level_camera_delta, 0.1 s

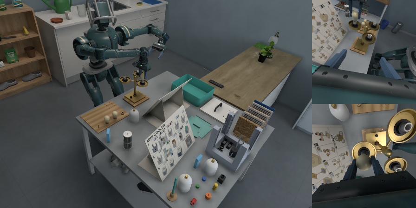R -34 923 1457, 0 100 0, -81 0 58, 40. L 48 884 1744, -44 57 -69, -84 0 53, 99. Base. Camera 1193, 5 63 77, 100 -8 0

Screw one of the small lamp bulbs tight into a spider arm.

R499501500500557502490 L500500500 B500500500
